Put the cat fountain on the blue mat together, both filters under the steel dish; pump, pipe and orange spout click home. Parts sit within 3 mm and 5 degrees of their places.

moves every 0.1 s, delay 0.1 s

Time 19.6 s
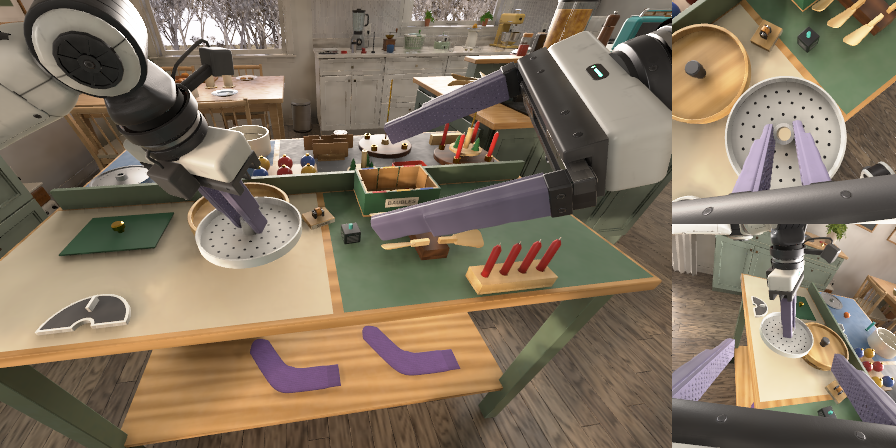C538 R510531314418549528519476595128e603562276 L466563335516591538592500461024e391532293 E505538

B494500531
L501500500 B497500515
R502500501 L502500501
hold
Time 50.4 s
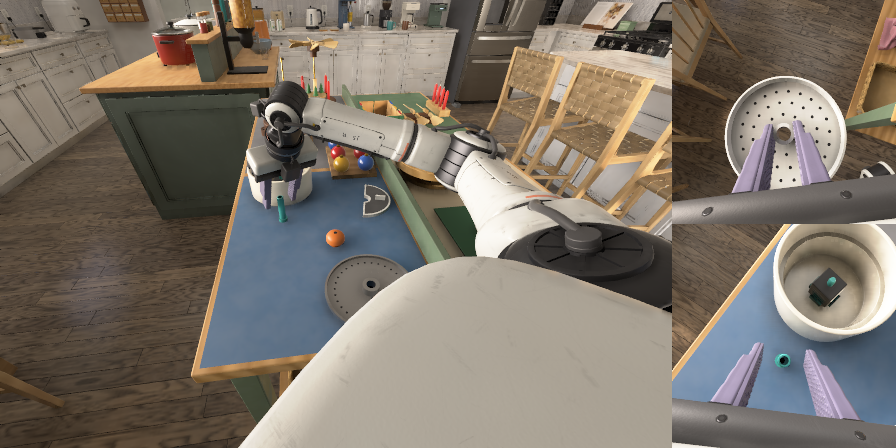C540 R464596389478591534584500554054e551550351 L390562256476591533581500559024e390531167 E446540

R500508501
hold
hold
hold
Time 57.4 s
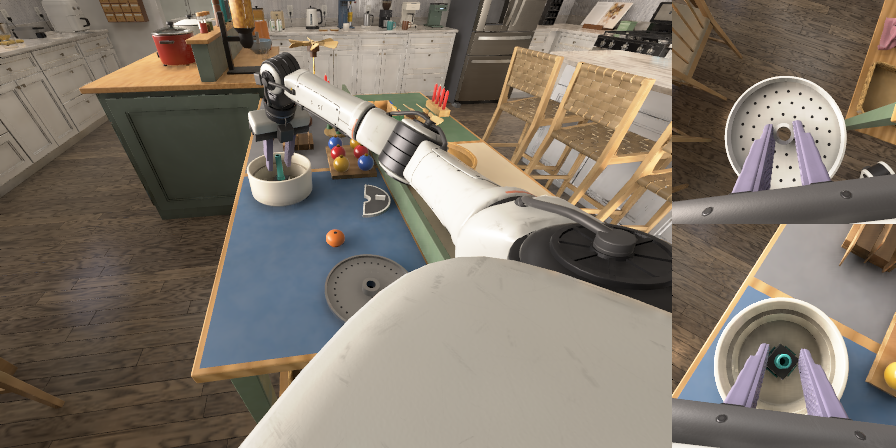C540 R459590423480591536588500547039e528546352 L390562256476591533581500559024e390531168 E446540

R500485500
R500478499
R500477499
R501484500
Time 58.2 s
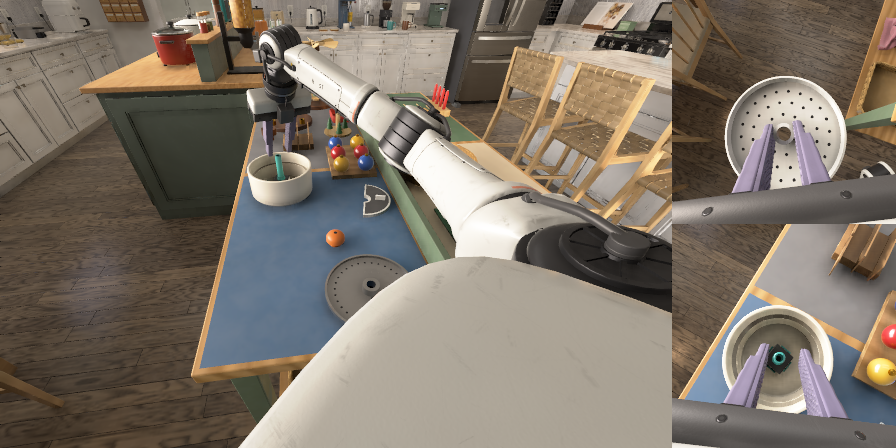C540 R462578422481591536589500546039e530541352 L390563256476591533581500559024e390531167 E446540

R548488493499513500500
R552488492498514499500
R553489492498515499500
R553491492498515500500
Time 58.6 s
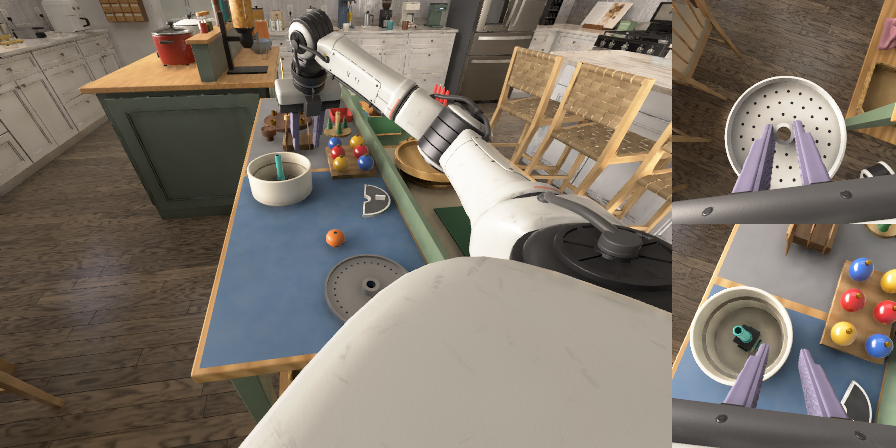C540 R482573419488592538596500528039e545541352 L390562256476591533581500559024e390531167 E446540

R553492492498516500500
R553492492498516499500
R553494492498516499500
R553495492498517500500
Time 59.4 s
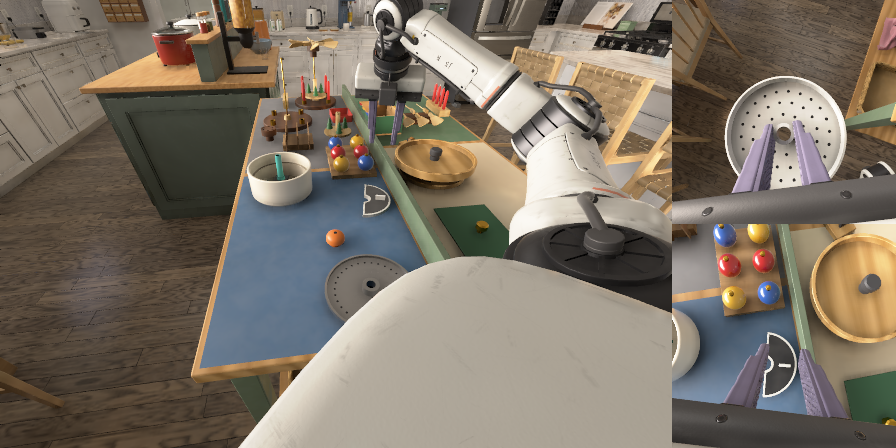C540 R530567412507593535598501478039e576535343 L390562256476591533581500559024e390531167 E446540

R553501491499518500500
R554502491499518500500
R553503491498517500500
R553505491498517500500
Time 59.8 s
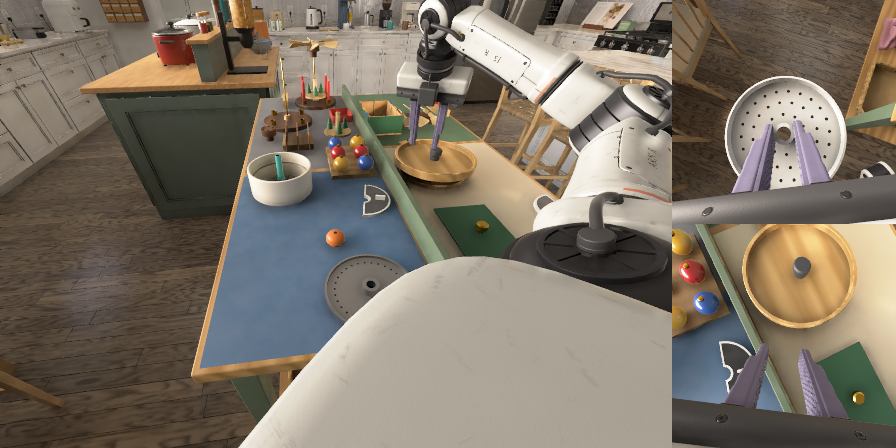C540 R554567408516594531588501453039e589530333 L390562256476591533581500559024e390531167 E446540

R552506491499517501500e519494479
R552508490499517501500
R552509490499517500500
R551510491499517500500
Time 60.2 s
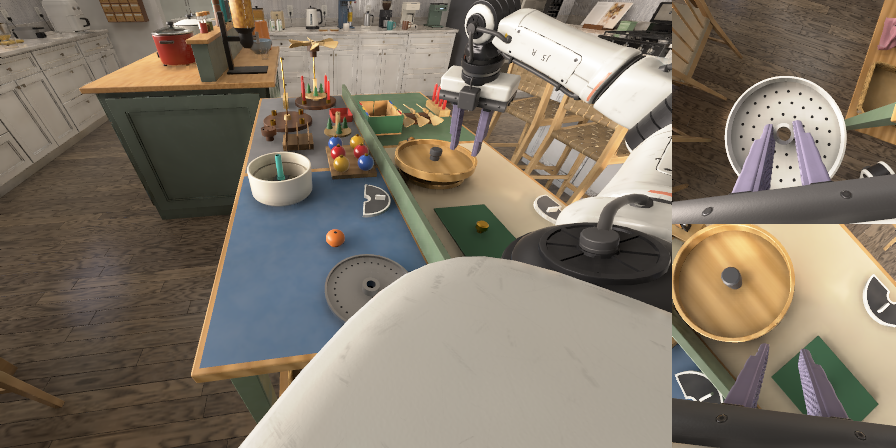C540 R577570404522595524573500431039e597526324 L390562256476591533581500559024e390531168 E446540

R551512491499517501500
R551514491499517501500e508500489
R550515491499516501500e507503490
R549517491499515501500e505501493
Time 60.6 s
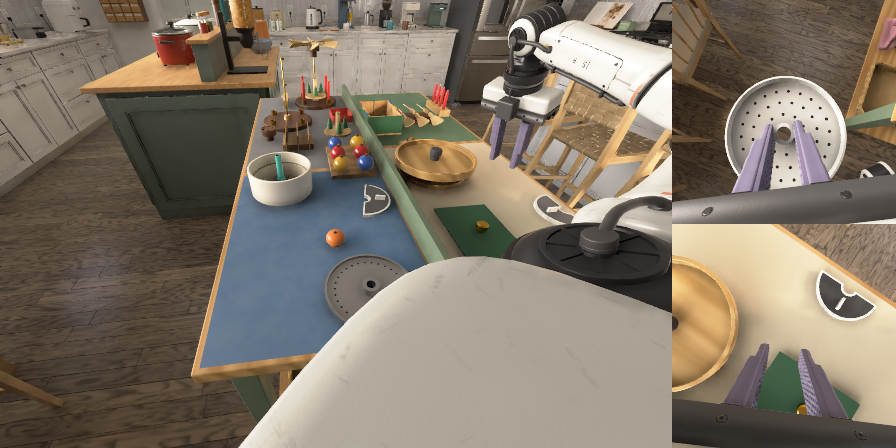C540 R600575400526595516552500415039e602524318 L390562256476591533581500559024e390531168 E446540

R549518491500515500500e504501495
R548519492500515500500e502503498
R546521492500514500500e501506500
R540520493500512500500
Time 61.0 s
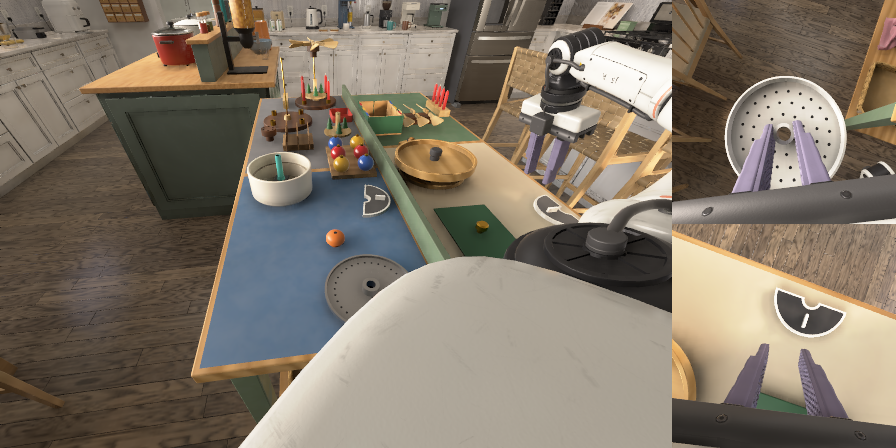C540 R622584396527596508530500405039e603525315 L390563256476591533581500559024e390531167 E446540

R532517494500510500500
R522512496500506500500
R513507498500503500500
R506503499500502500500
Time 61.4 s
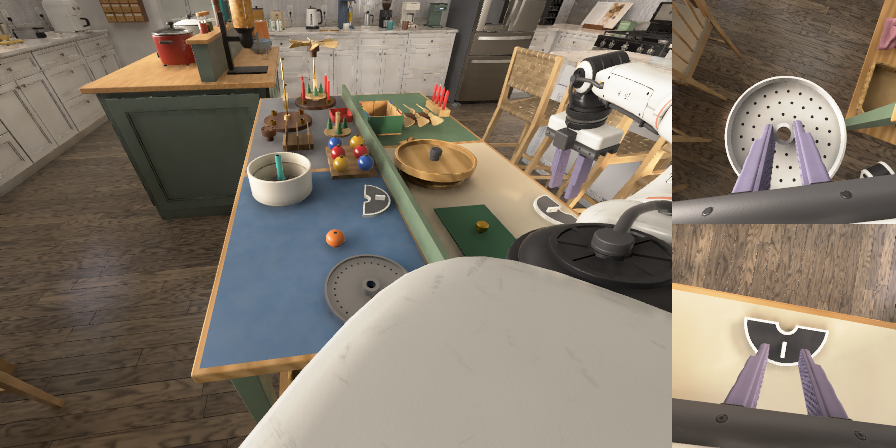C540 R637591393527596504516500401039e603528317 L390563256476591533581500559024e390531167 E446540

hold
R500500500
hold
R500501500500500500492
R500504500
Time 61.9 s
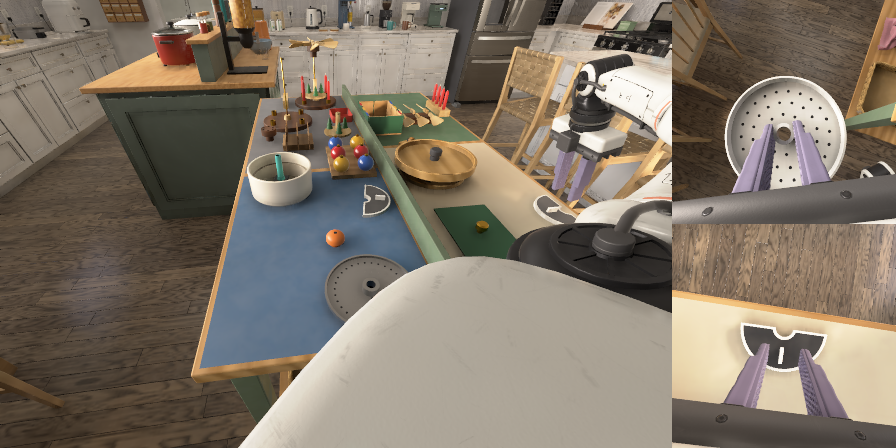C540 R638592393527596503514500401039e603528317 L390563256476591533581500559024e390531167 E446540

R499508501
R498514501
R498519501
R499520501501499499500
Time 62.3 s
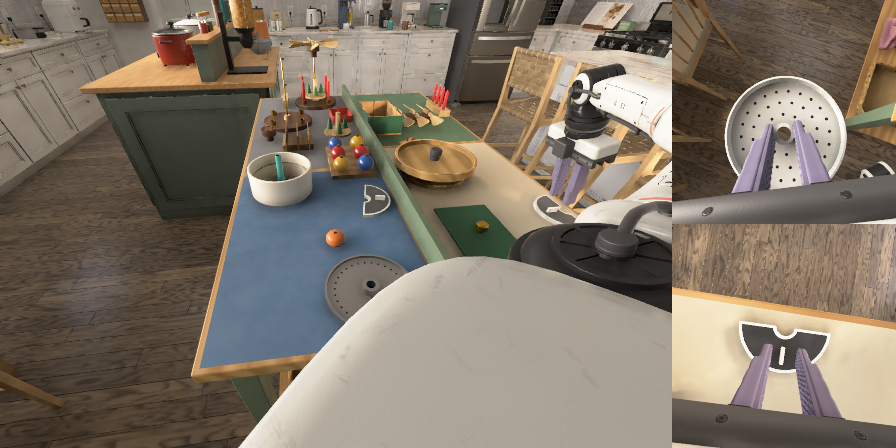C540 R638597393527596503514499401031e603529317 L390563256476591533581500559024e390531167 E446540

R499519500
R499513500500500500500
R499508501
hold
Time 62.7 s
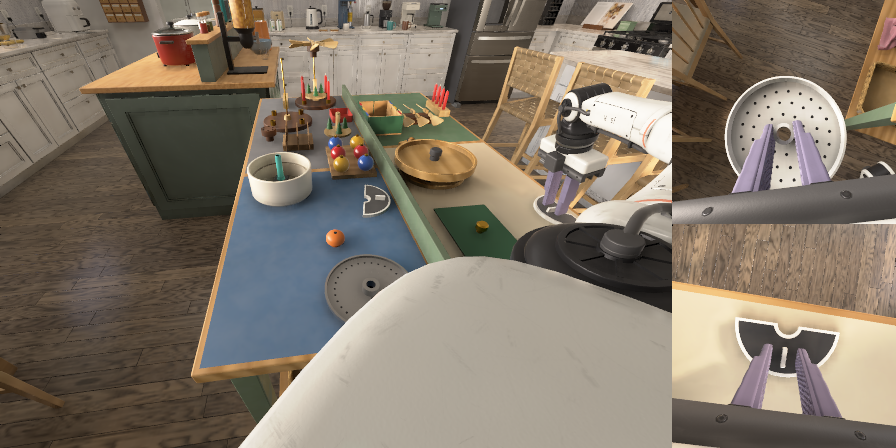C540 R637604393528596504515500401031e603531317 L390563256476591533581500559024e390531167 E446540

hold
hold
hold
R500500500500500500468
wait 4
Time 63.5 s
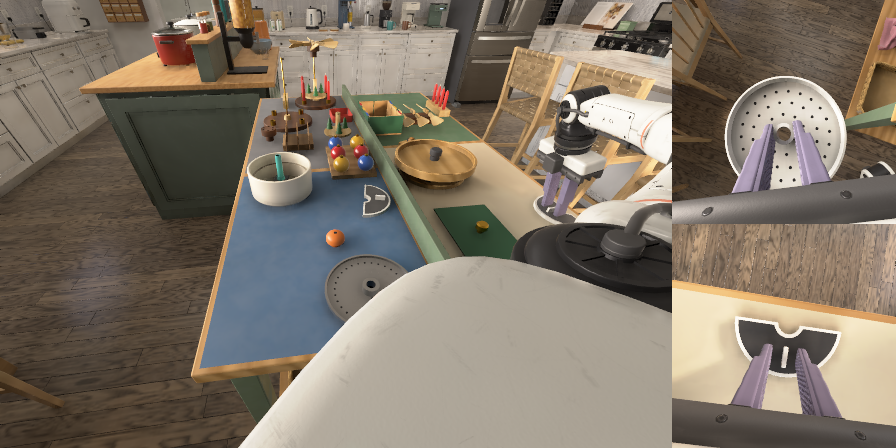C540 R637605393528596504515500401031e603531318 L390563256476591533581500559024e390531167 E446540

hold
hold
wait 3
R500493500
R498484499500499500500e502498498
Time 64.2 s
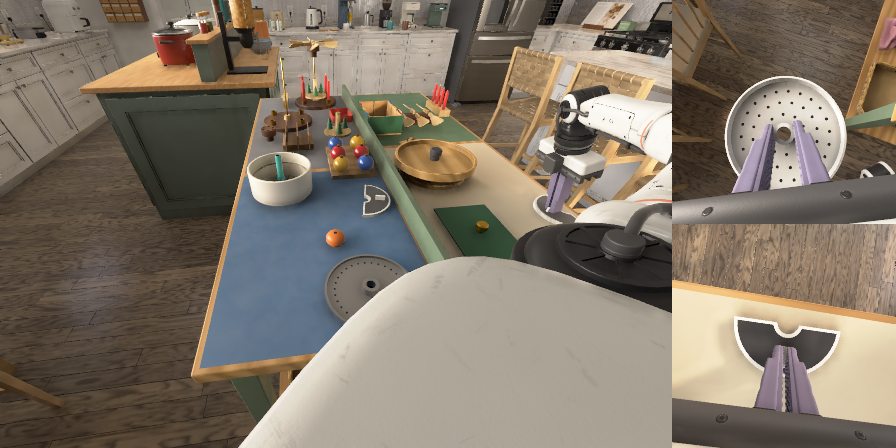C540 R637605393528596504515500401004e603531318 L390563256476591533581500559024e390531167 E446540

R490473497500495500500e506494489
R480465495500490500500e509489483
R470463492500486500500e510487480
R462467491499484500500
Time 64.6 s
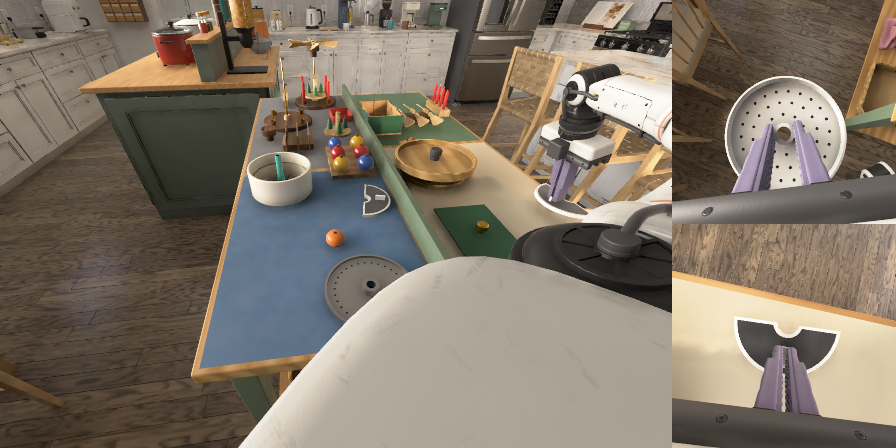C540 R633594392527596507523500403004e605528313 L390562256476591532581500559024e390531168 E446540

R456472490499483501500
R453477489499483501500
R452482488499482501500
R450486488499481501500e504501490
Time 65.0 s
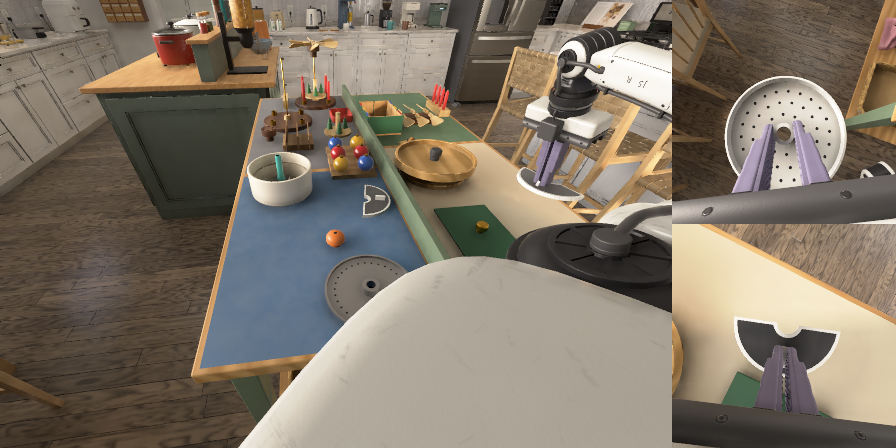C540 R614580388526596513547500412004e608523305 L390563256476591532581500559024e390531168 E446540

R450489488499482501500
R450491488499482501500
R450493488499481501500
R450494488500481501500
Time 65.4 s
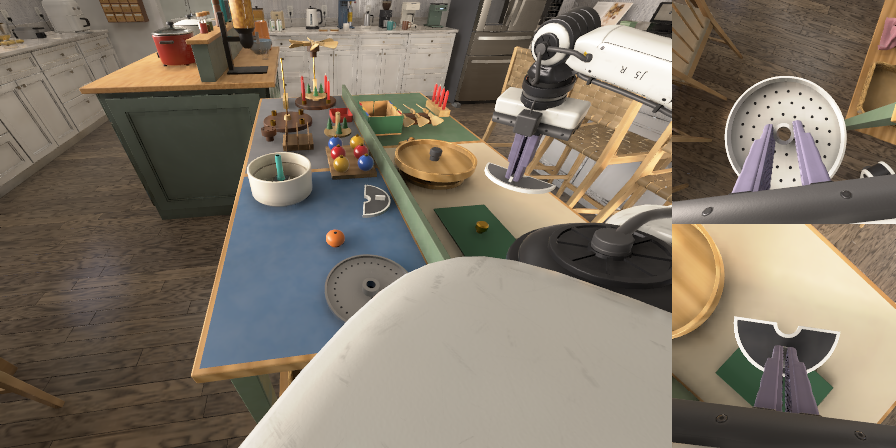C540 R592575382521596519570499428004e609523302 L390563256476591532581500559024e390531168 E446540

R451496488500482501500e498505507
R452497488499482501500
R452497489499482501500
R452498488499482501500
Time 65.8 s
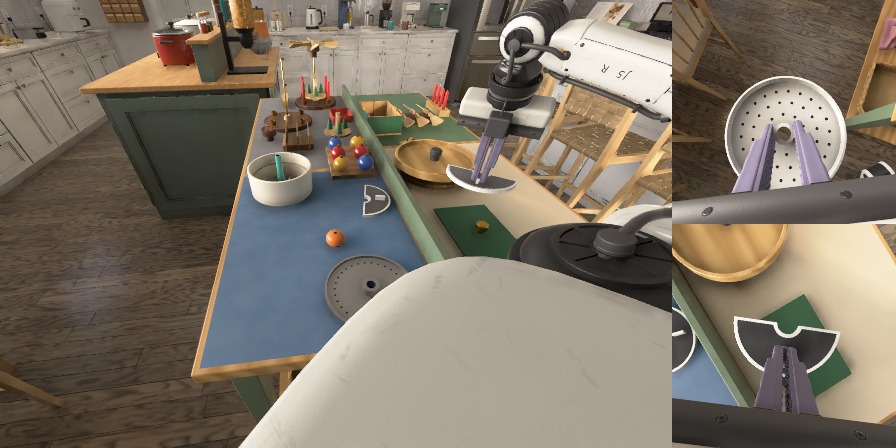C540 R571572377514596525587500451004e609524305 L390563256476591533581500559024e390531168 E446540

R452498488499481500500
R452499488500481500500
R452500488500482501500e488508523
R452500488500482501500
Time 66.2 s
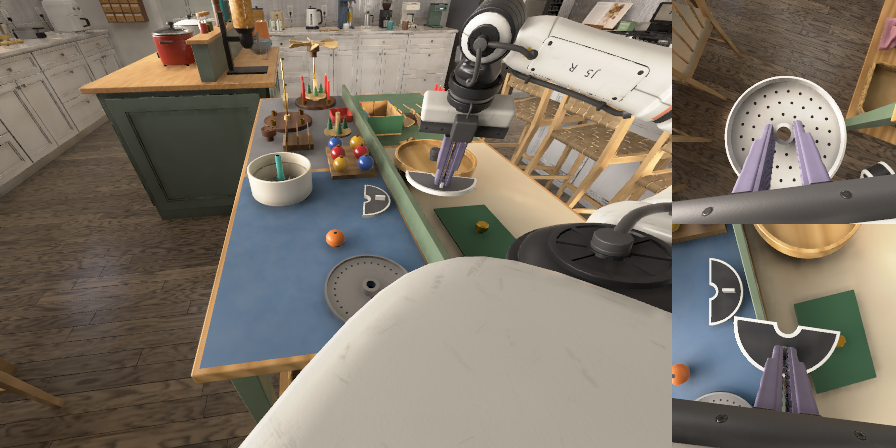C540 R549571372507596527597499478004e605524312 L390563256476591533581500559024e390531167 E446540

R452500488499482501500
R451500488499482500500
R450501487500481500500
R450501487500482501500
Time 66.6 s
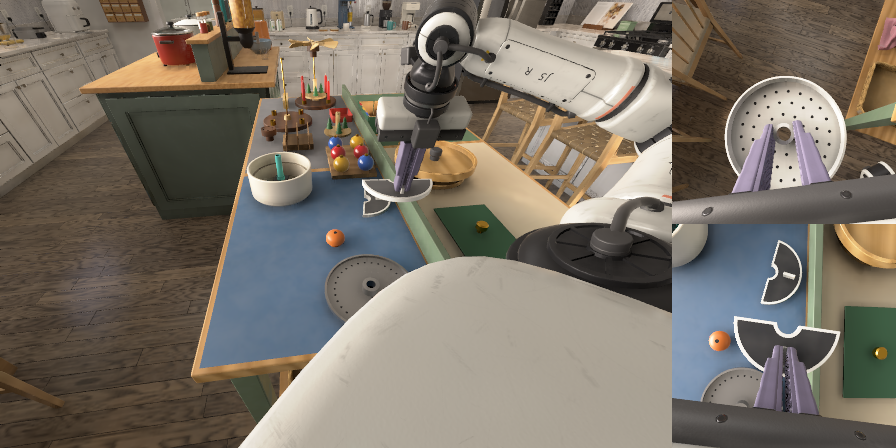C540 R528571366499596527600499505004e596528325 L390562256476591533581500559024e390531168 E446540

R450501487500482501500
R449501486500482500500
R448502486500482500500
R448502486500482500500
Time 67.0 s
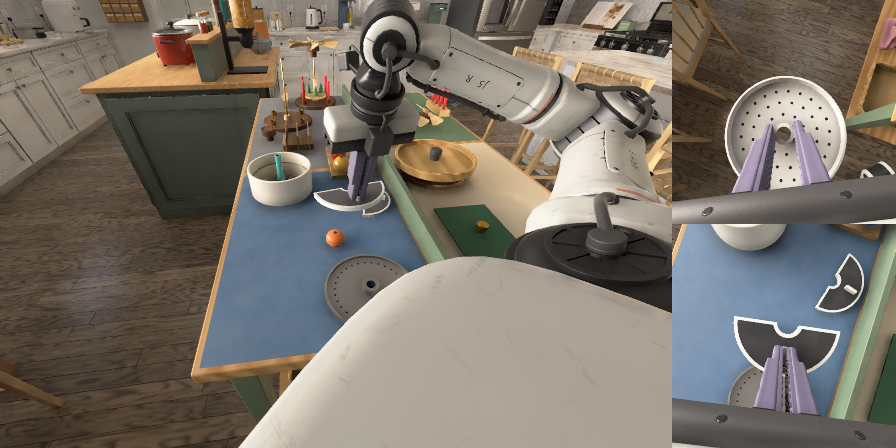C540 R505572360492596526594499533004e581533340 L390562256476591533581500559024e390531168 E446540

R448502486500483501500e453511521
R449501486500484501500e454509517
R454500487500486501500e457508512
R462500490500488500500e466503508
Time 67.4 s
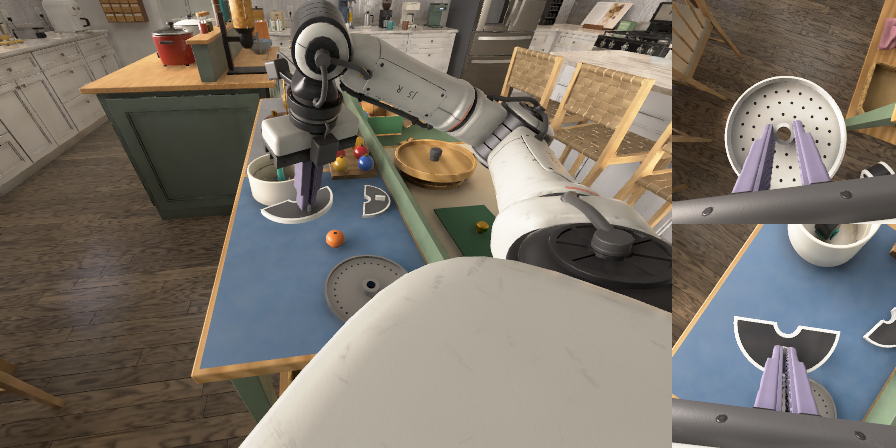C540 R482572354485596523582499557004e559539350 L390562256476591533581500559024e390531168 E446540

R474501492500492500500e478497504
R485500495500496501500e491497502
R493500498500498501500
hold
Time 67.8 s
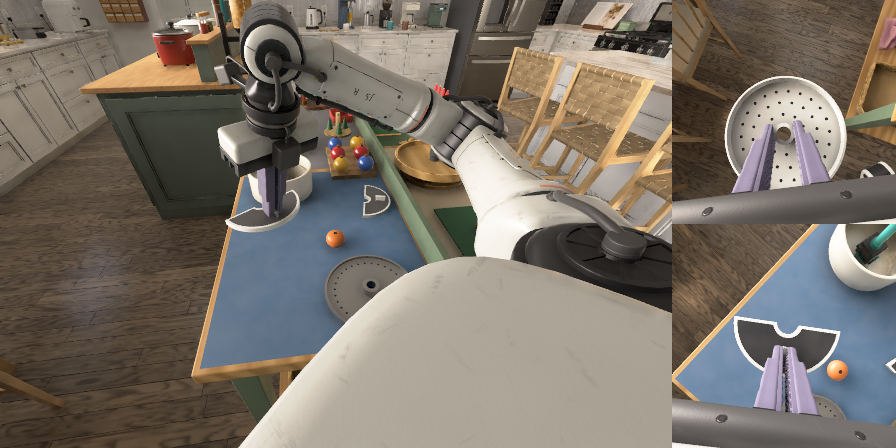C540 R469573350482596521574499567004e548539352 L390563256476591533581500559024e390531167 E446540

hold
hold
E507500
E530500
E562500
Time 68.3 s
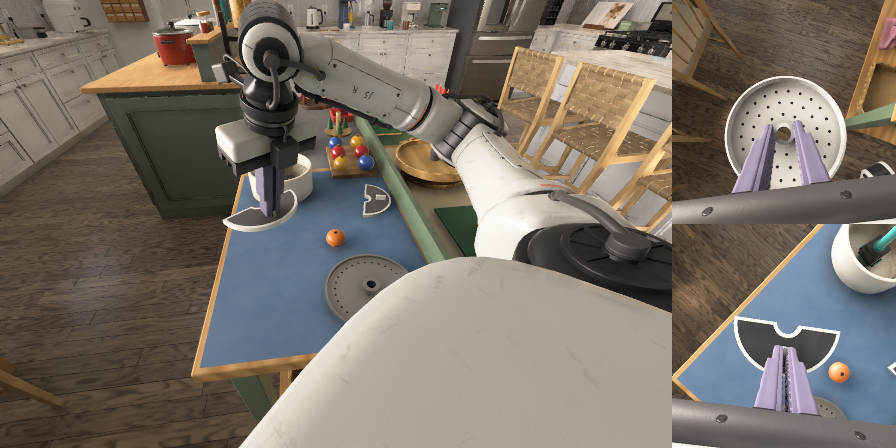C540 R469573350482596521574499567004e548539352 L391562257476591533581500559024e390531168 E446540

E595500
E619500
E632500
E629500
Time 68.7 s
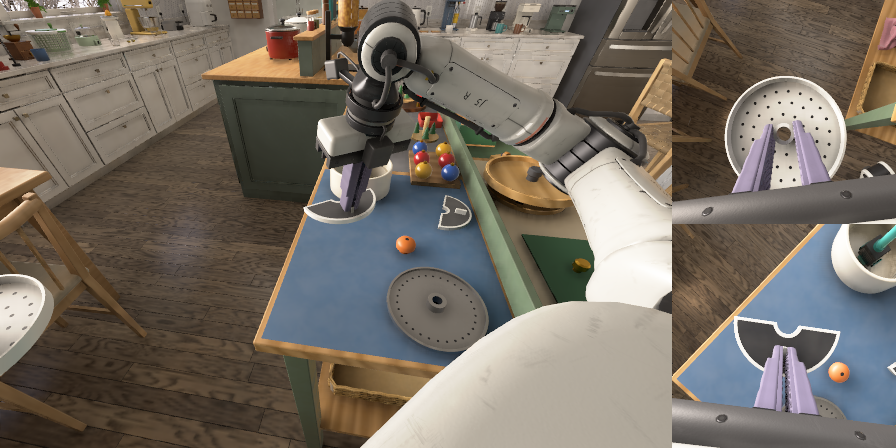C540 R513573353490596526593499537004e587539327 L407562292489591539596500527024e375531209 E466540

E612500
E583500
hold
hold
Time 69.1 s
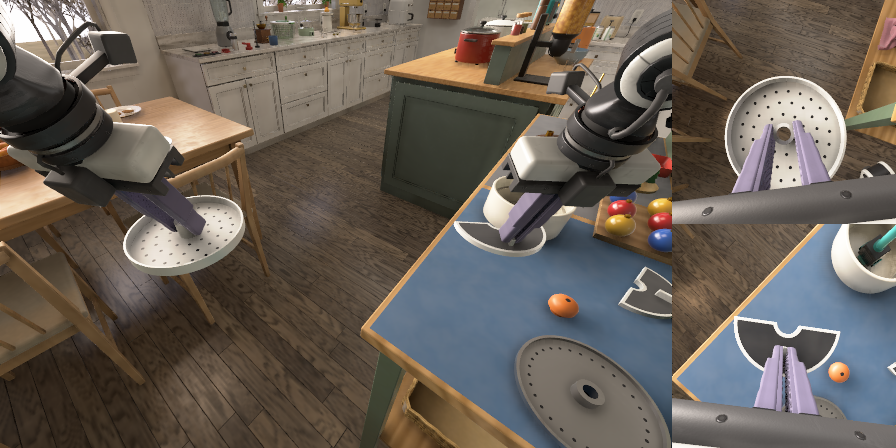C540 R572573330504596527599499487004e624539271 L449562329509591540597500477024e381531272 E496540

hold
hold
hold
hold
hold
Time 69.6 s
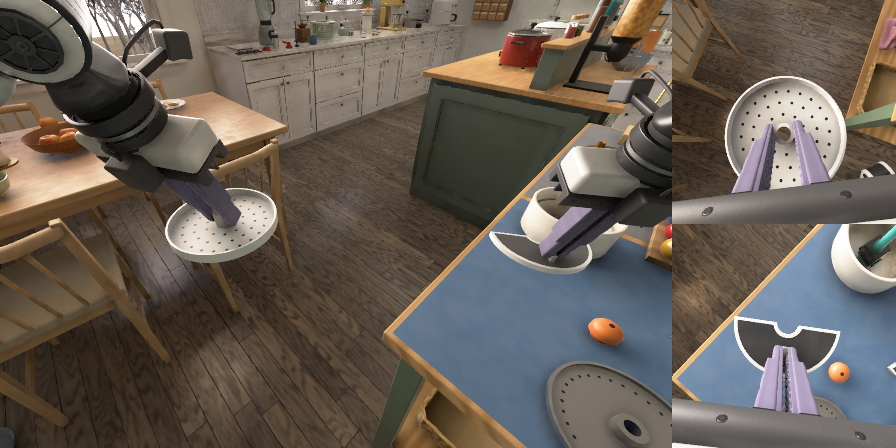C540 R579573324506596527598499480004e627539261 L457562333512591539595500469024e385531281 E500540

B498500502
B487500513
B472499530
R499498498 L498498497 B459498544
L498498497 B454498549
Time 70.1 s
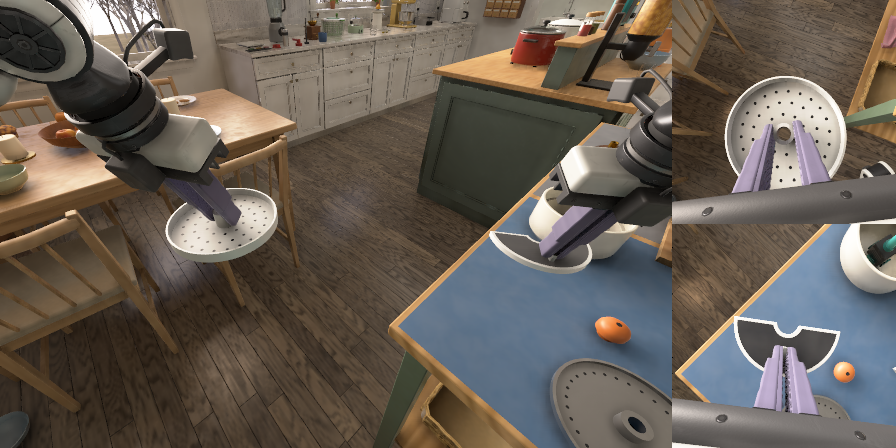C540 R579573324506596526598500480004e626539261 L457563332512592538595500469024e385531280 E500540

R499499500 B457499545
B468499533
R501501501 B485499516
R502502501 L502501502 B503500508
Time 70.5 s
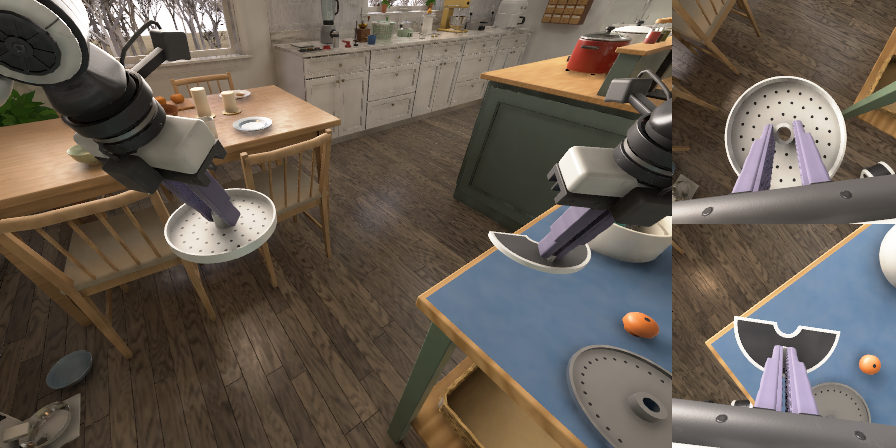C540 R579572325506596527598499480004e627539263 L457562333512591539595500469024e385531281 E500540

R502502502 B518500514
R499501502 B529501528
B539501541
L498500501 B548502551
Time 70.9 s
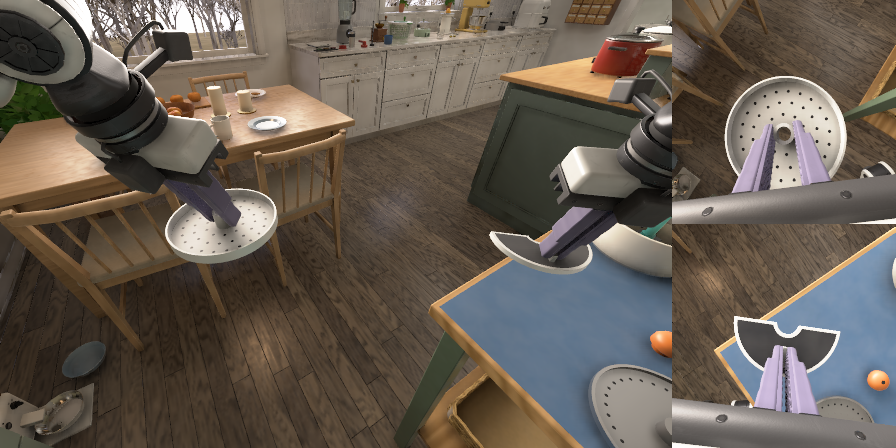C540 R579573324506596527598500480004e626539262 L457562333512591539595501469024e385531281 E500540

B555503559
R499500502 B559504564
B561504566
B561504565
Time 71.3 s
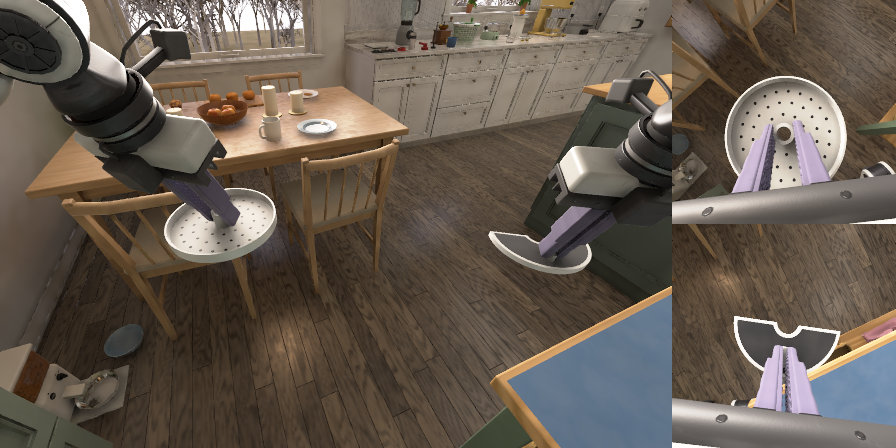C540 R579573324506596527598500480004e626539262 L456562333512591539595500469024e384531280 E500540

L500500499 B559503562
B553503557
B545503549
R500499498 B536502539
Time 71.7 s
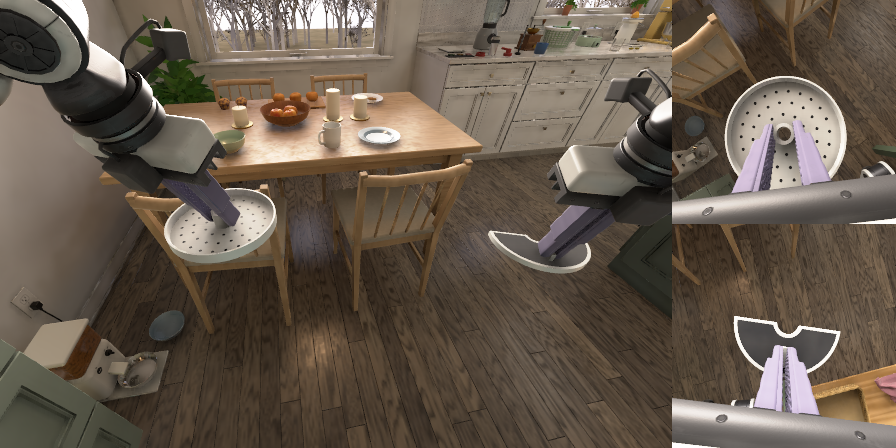C540 R579573324506596526598499480004e626539262 L456563332512591539595500469024e384531280 E500540

B525500527
L501499499 B513500514
R502499497 L502498499 B504500503
B503500495
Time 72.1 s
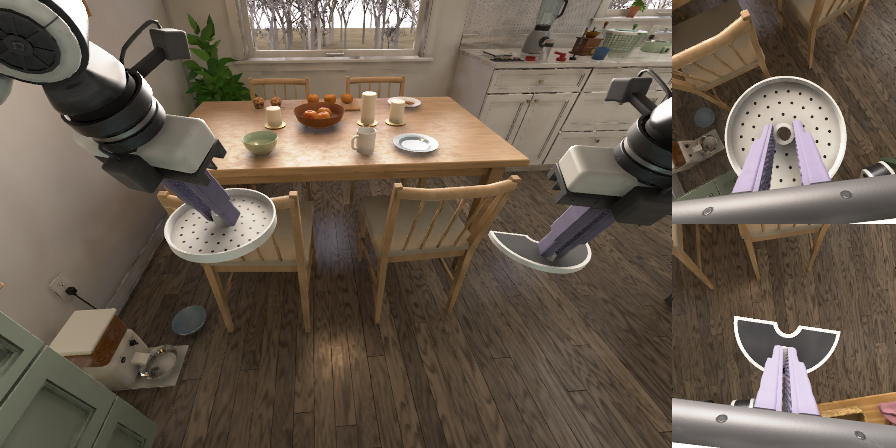C540 R579573324506596526598499480004e626539261 L457563332512591538595500469024e384531280 E500540

B507500491
B512500488
B516500484
B520499479
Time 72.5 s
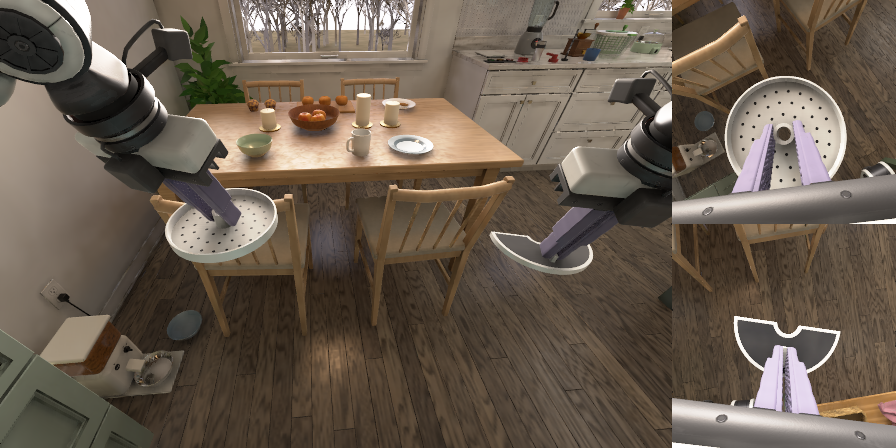C540 R579573324506596527598500480004e627539261 L457562333512591539595500469024e385531281 E500540

L501500500 B524499475
B528499471
B531499467
R501500500 B535499463
